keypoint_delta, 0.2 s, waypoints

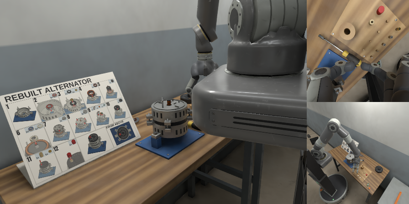R 197 322 945, 0 100 0, 99 0 -16, 14, tips 0 -19 158, 30 123 159, 0 18 161, -30 119 162. Base. Camera 433, -2 31 95, 100 7 0

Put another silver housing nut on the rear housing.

R549513510505501499496501499t500500500i500502498m500499500r500506494
